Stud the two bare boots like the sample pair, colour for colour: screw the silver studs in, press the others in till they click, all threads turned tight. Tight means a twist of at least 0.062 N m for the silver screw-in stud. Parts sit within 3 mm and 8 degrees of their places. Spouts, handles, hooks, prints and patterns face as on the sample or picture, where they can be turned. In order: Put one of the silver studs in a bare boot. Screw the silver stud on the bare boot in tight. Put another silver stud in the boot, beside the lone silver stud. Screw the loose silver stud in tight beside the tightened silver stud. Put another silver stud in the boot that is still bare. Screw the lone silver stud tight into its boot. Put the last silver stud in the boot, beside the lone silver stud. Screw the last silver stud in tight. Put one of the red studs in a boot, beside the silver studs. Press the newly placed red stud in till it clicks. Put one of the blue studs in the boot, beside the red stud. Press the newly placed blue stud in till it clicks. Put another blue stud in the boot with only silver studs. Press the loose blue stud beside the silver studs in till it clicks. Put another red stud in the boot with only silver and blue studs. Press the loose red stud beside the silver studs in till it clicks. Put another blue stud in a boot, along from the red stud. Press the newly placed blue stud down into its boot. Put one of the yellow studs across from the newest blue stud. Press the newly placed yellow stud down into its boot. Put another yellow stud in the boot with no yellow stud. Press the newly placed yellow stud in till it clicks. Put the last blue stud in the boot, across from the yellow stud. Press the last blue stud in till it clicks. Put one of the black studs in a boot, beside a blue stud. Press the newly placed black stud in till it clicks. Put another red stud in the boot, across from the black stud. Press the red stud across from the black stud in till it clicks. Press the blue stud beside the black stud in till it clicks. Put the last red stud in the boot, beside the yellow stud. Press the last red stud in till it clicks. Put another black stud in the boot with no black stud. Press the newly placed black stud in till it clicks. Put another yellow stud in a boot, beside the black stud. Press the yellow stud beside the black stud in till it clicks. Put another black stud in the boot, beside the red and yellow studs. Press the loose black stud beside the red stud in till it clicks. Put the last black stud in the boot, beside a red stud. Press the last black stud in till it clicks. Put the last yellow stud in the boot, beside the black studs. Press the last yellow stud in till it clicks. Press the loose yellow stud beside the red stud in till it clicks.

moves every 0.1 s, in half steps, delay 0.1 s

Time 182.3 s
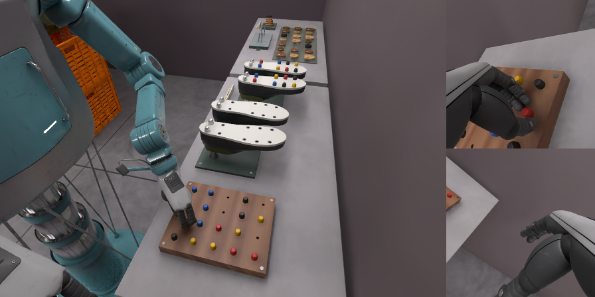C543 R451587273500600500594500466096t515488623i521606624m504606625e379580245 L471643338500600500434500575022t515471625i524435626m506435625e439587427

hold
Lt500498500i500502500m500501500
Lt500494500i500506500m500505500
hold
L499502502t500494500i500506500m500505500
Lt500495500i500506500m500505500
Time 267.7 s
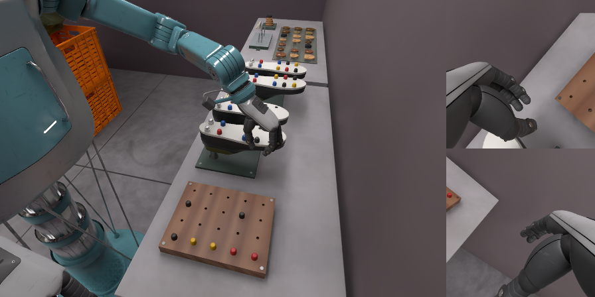C543 R451587273500600500594500466096t515488623i521606624m504606625e379579245 L520613363499600500411499546023t514472624i524435625m506434626e459566434

L463538399500522500500
L465542400498522499500
L464544402498522499500
L465548404500520500500
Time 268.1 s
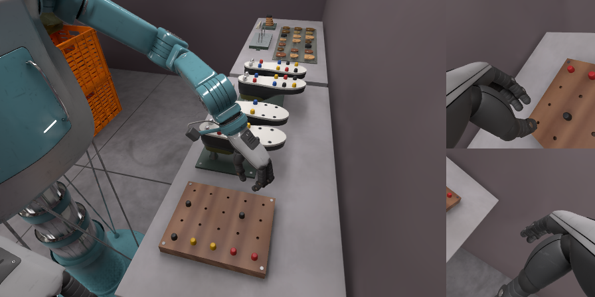C543 R451587273500600500594500466096t515488623i521606624m504606625e379579245 L513621342500600500420500560023t515472624i524435625m506434626e460571420

L467552405500520500500
L468554411500518500500
L472556421498514499500
L479554446498508499500
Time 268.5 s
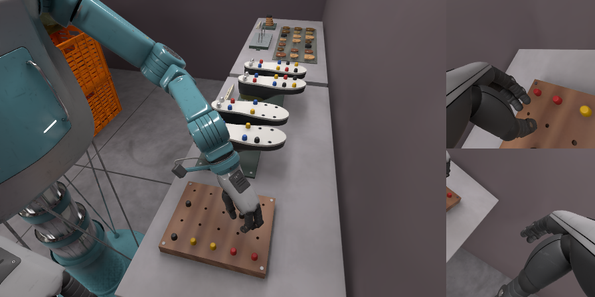C543 R451587273500600500594500466096t515488623i521606624m504606625e379579245 L507630325499600500428499569023t515472624i524435625m506434626e459574407

L487550468
L496540486e493504478
L499530497
L500516500
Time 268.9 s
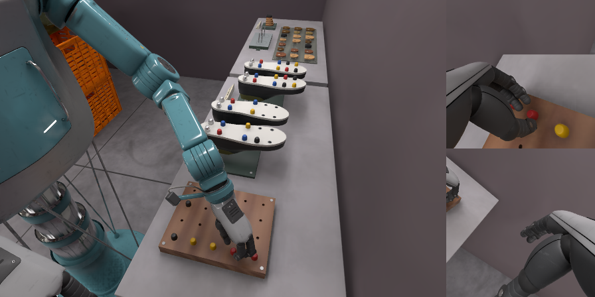C543 R451587273500600500594500466096t515488623i521606624m504606625e379580245 L504641316500600500431500572023t515472624i524435625m506434626e456577398

L499508502
hold
hold
hold
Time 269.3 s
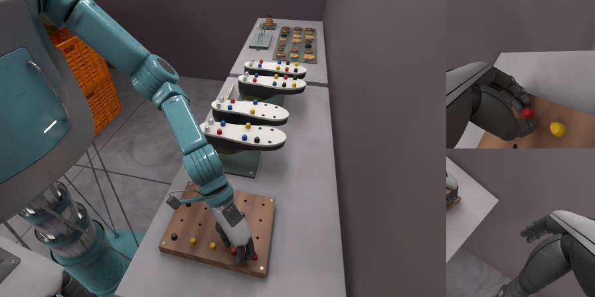C543 R451587273500600500594500466096t515488623i521606624m504606625e379580245 L504643317500600500431500572023t515472624i524435625m506434626e456577397

Lt501495500i500505500m500506500
L500502500
Li500505500m500506500
Lt500496500i500505500m500506500
Lt500496500i500505500m500506500
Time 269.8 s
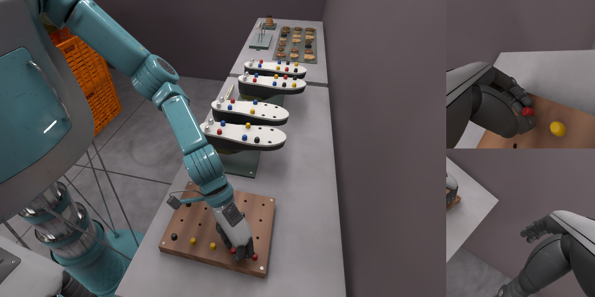C543 R451587273500600500594500466096t515488623i521606624m504606625e379580245 L504643317500600500431500572012t515467624i524440625m506441626e456577397

Lt500498500i500506500m500506499
L500502500i499501500m500502499
Lt500494498i499502499m500503498
Lt501492497i499502498
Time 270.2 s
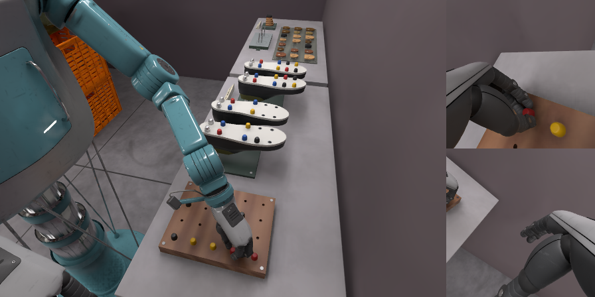C543 R451587273500600500594500466096t515488623i521606624m504606625e379580245 L504643316500600500431500572009t515467625i524443626m506444626e456577397

L500500500t501491497i499504498m500504498
L500492500t500492498i499504499
L501482503
L503466511
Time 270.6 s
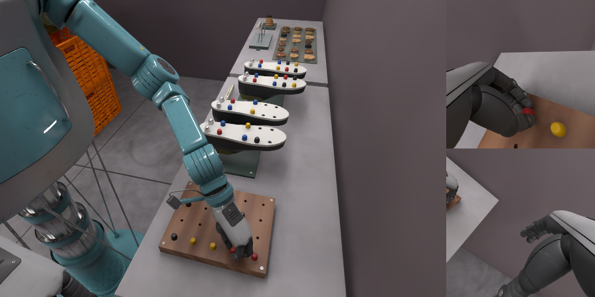C543 R451587273500600500594500466096t515488623i521606624m504606625e379580245 L504642317500600500431500572008t515466624i524443626m507444626e456577398

L507454524
L515446549500496500500
L520442572500492500500
L524444587500488500500
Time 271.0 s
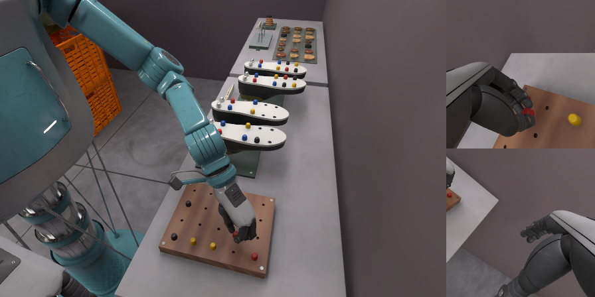C543 R451587273500600500594500466096t515488623i521606624m504606625e379580245 L506632324500600500429500571008t515466624i524443626m507444626e458575405

L525448593502486501500
L526454596502484501500
L528456596500484500500e502470581
L527458598500484500500
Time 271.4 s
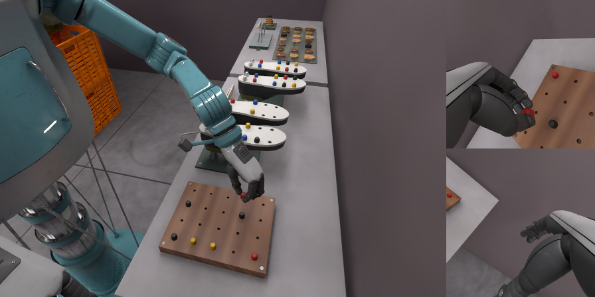C543 R451587273500600500594500466096t515488623i521606624m504606625e379580245 L511622344500600500422500563008t515466624i524443626m507444626e459572422

L529460599500482500500
L526464600502482501500
L528468601501482503500
L528470601500482500500
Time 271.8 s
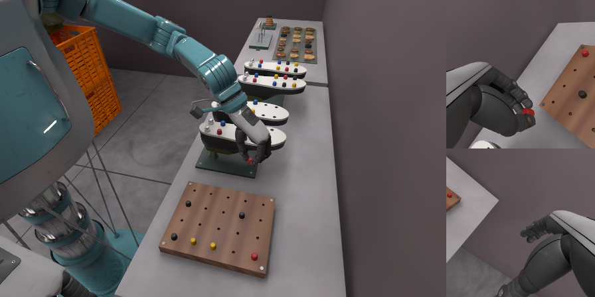C543 R451587273500600500594500466096t515488623i521606624m504606625e379580245 L517613365500600500415500552008t515466624i524443626m507444626e458565438

L529474602500482500500
L529478604500482500500
L529486604502482501500
L526498591502484501500
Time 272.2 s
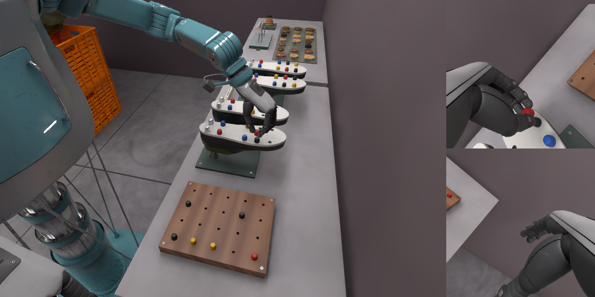C543 R451587273500600500594500466096t515488623i521606624m504606625e379580245 L523608387500600500409500541008t515466624i524443626m507444626e453558451

L521510575500486500500
L515518549500488500500
L505524525500490500500
L501516507500492500500
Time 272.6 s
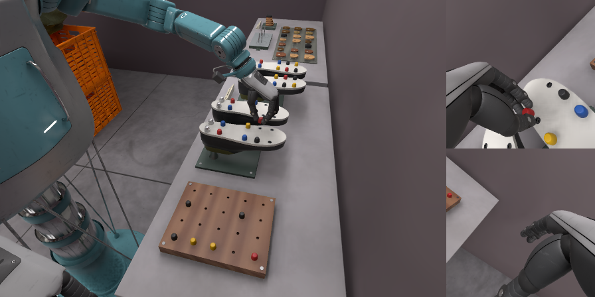C543 R451587273500600500594500466096t515488623i521606624m504606625e379580245 L526610400500600500405500532008t515466624i524443626m507444626e450555457

L500506500
hold
hold
L502510501
L501518503
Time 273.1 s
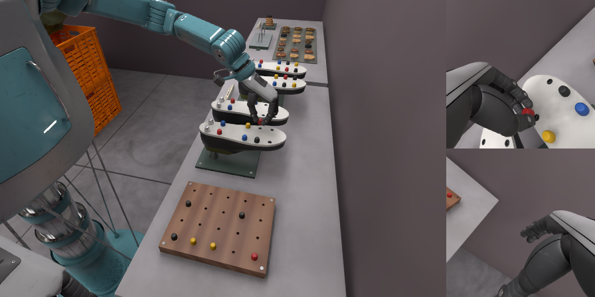C543 R451587273500600500594500466096t515488623i521606624m504606625e379580245 L526612401500600500404500529008t515466624i524443626m507444626e449556457

L499520502
L500516500e503498499
L500514500e503498499
L502510501
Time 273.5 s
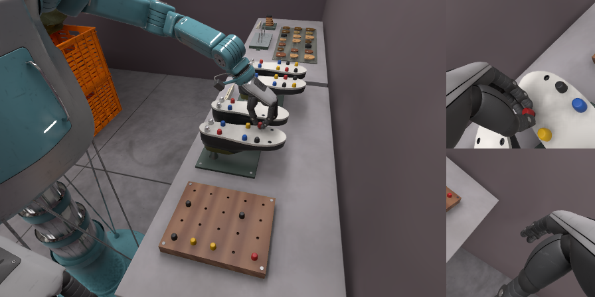C543 R451587273500600500594500466096t515488623i521606624m504606625e379580245 L526616401500600500404500529008t515466624i524443626m507444626e449556456

hold
hold
Lt500494499i500503499m500503499
Lt500498500i500501500m500501500
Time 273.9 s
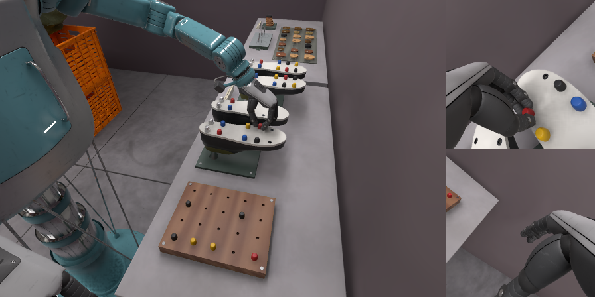C543 R451587273500600500594500466096t515488623i521606624m504606625e379580245 L527617401500600500404500529008t515466624i524443626m507444626e449556456

Lt500501500i500499500m500499500
Li500498500m500499500
Lt500502500i500498500m500498500
Lt500503500i500497500m500497500
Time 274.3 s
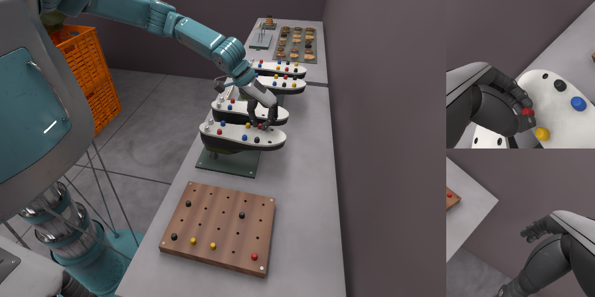C543 R451587273500600500594500466096t515488623i521606624m504606625e379580245 L527617401500600500404500529011t515467625i524441626m507443626e449556456

Lt500506500i499493500m500492500
Lt500504500
Lt500502500
Li500499500
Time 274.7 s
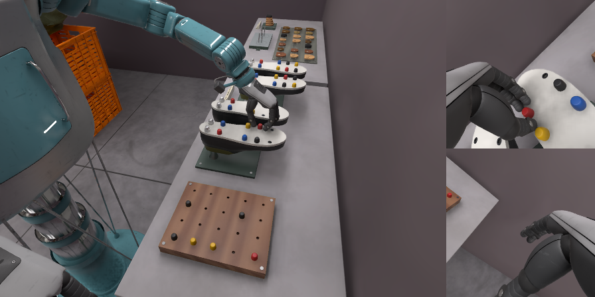C543 R451587273500600500594500466096t515488623i521606624m504606625e379580245 L526617401500600500404500529022t515472625i523435626m507435626e449557456

L500498500
L500488500
L502476501
L508474498
L514480494
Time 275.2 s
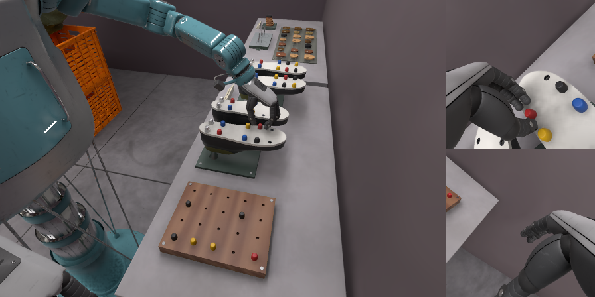C543 R451587273500600500594500466096t515488623i521606624m504606625e379580245 L527615401500600500404500529023t515472625i524434626m507434626e450556457

L521492491
L523504492
L515516497
L505524503
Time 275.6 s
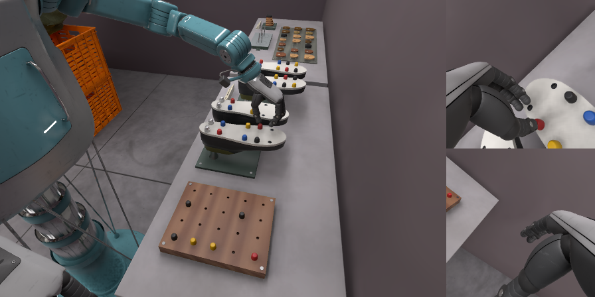C543 R451587273500600500594500466096t515488623i521606624m504606625e379580245 L530612400500600500404500529023t515472625i524434626m507434626e452556454

L498530504
L497540505t500498500
L497542505
Lt500498500
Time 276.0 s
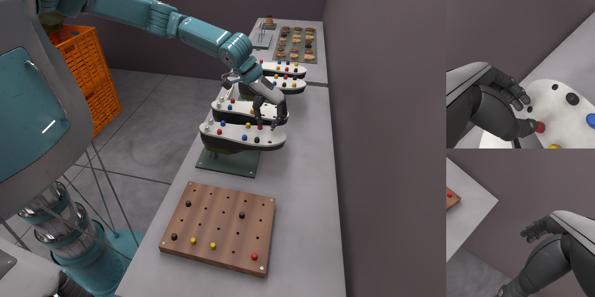C543 R450587273500600500594500466096t515488623i521606624m504606625e379580245 L531613400500600499404501529024t515473625i524434626m507434626e452557453

hold
Lt499497500
hold
L498528504
L500508500
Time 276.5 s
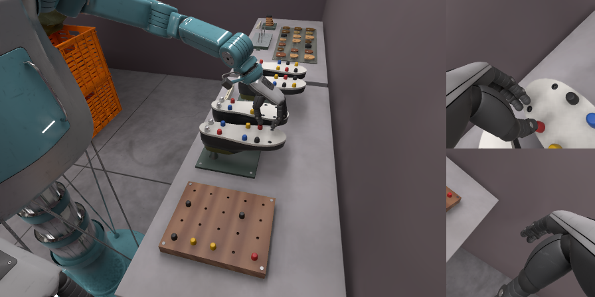C543 R450587273500600500594500466096t515488623i521606624m504606625e379580245 L531614400499600499404500529023t515472624i524434626m507434626e452557453

L495488493
L484468483
L464460465499522497500t500500499
L446472444501558498500t500501500
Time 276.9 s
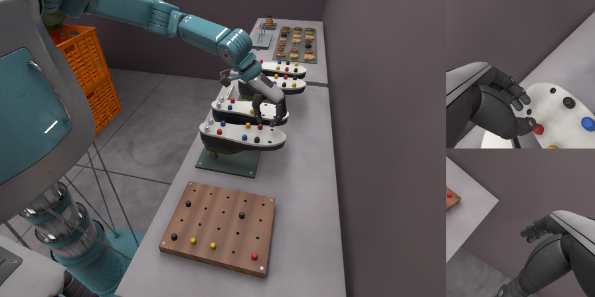C543 R451587273500600500594500466096t515488623i521606624m504606625e380580245 L529610397499600500405499531021t515470624i524434626m507434626e452556454

L442494439500586500500m500500499
L450512446500596500500
L465522463498576499500
L482526479497538501500
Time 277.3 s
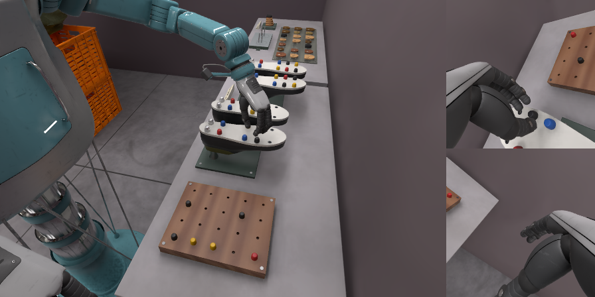C543 R451587273500600500594500466096t515488623i521606624m504606625e379580245 L517610385500600501442500581022t515471624i524434626m507435625e453554454

L492528494
L496530503
L498530504500500500500
L497538505t500501500
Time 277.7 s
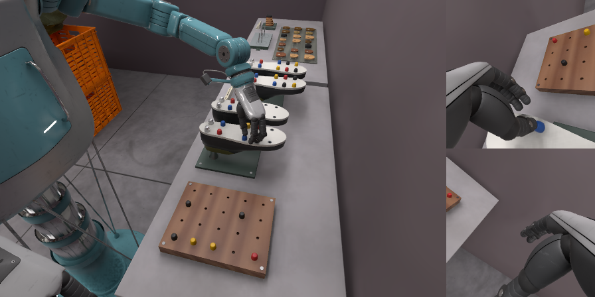C543 R451587273500600500594500466096t515488623i521606624m504606625e379580245 L517613384500600499445501584022t515471624i524434626m507434625e453556453

L497542505
L497542505
hold
hold
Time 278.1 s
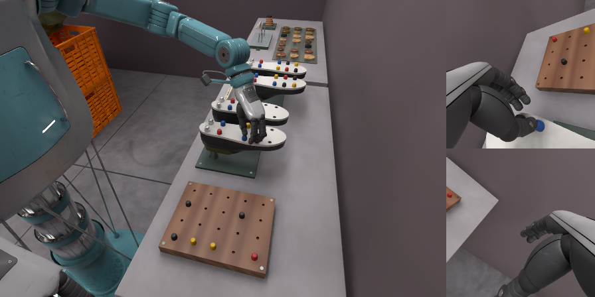C543 R450587273500600500594500466096t515488623i521606624m504606625e379580245 L517614384500600500445500584021t516471623i524434626m507434625e453556453

L497518501t499502502
L500498496t498502502
L501482480t499503502
L500470462t499503501
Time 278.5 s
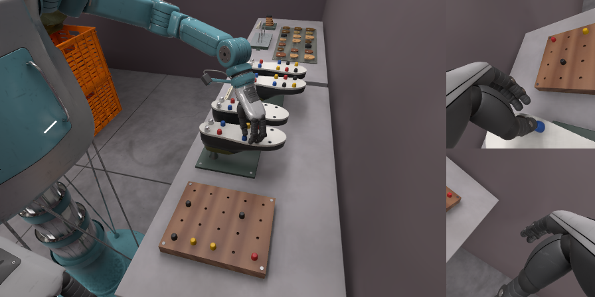C543 R451587273500600500594500466096t515488623i521606624m504606625e379580245 L517613383499600500446499584023t515472625i524434626m507434625e454556452

L497480433499496497500t500500499
L499502409501494498500
L500520394500492500500t501499499e530528427
L499528391500490500500
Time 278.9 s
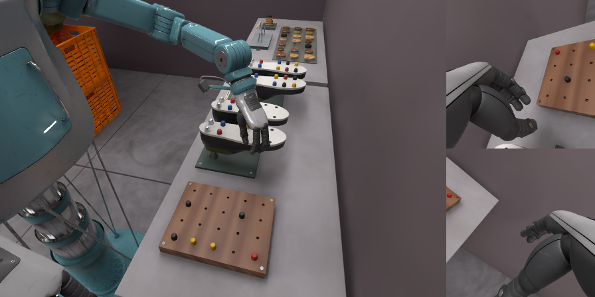C543 R451587273500600500594500466096t515488623i521606624m504606625e379580245 L517612366500600500443499582023t515472624i524434626m507434625e459560442

L498534393498488499500
L497538394498488499500
L499542395500488500500
L499544395501488498500
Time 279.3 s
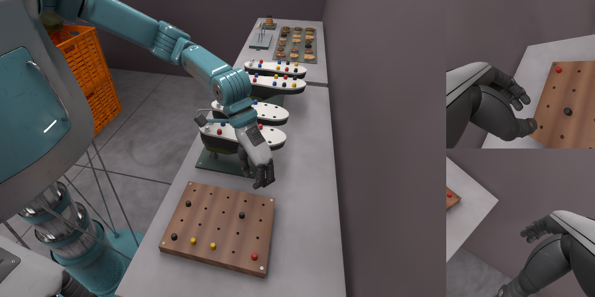C543 R451587273500600500594500466096t515488623i521606624m504606625e379579245 L517619346499600500437500577023t515472624i524434626m507434625e462566428

L498548397499488497500
L496552401498490499500
L497556408500490500500
L499558418501492498500
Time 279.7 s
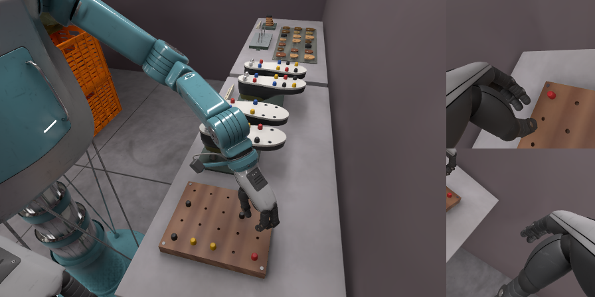C543 R451587273500600500594500466096t515488623i521606624m504606625e379579245 L516629324499600500431500572023t515472624i524434626m507434625e462571406

L500554441
L500550466
L501542489
L501532498
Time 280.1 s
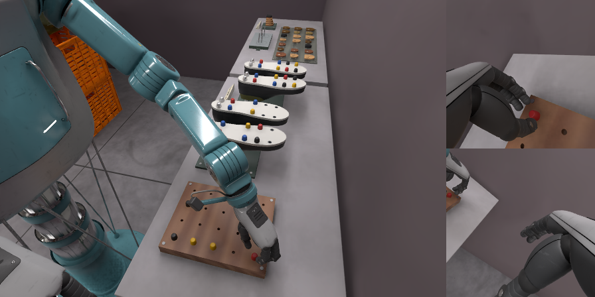C543 R451587273500600500594500466096t515488623i521606624m504606625e379579245 L516640313500600500429500570023t515472624i524434626m507434625e458571387

hold
L500506500
hold
hold
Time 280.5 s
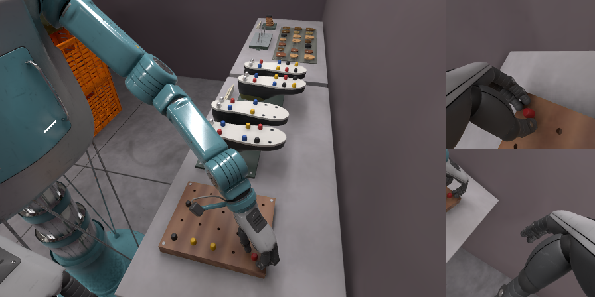C543 R451587273500600500594500466096t515488623i521606624m504606625e379579245 L516643313500600500429500570023t515472624i524434626m507434625e457571384

hold
L500502500t500496500i500506499m500504500
L498504499
Lt500496500i500506499m500504500
L500502500t500496500i500504500m500504500
Lt500496500i500503500m500504500
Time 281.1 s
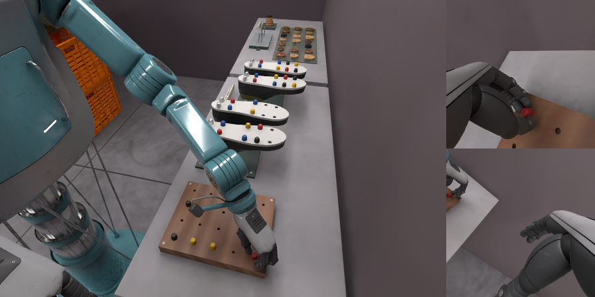C543 R451587273500600500594500466096t515488623i521606624m504606625e379579245 L516643313500600500429500570015t515469624i524440625m507438625e457571384

Lt500496500i500504500m500504500
Lt499500500i500504500m500505500
Lt500498499i500499500m500501500
Lt500494498i499501499m499502499
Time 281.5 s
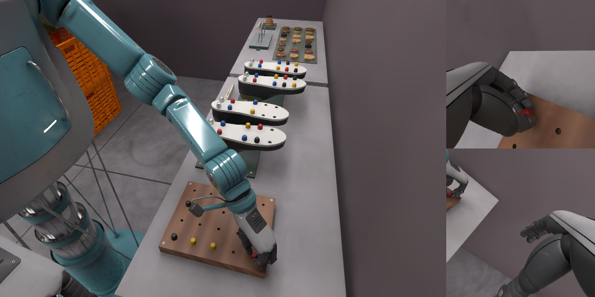C543 R451587273500600500594500466096t515488623i521606624m504606625e379579245 L516643313500600500429500570009t515467625i524444626m507442626e457571384

L499500502t501492498
L499492502i500503499
L501482503i500503499m500503498
L502464510t500495499
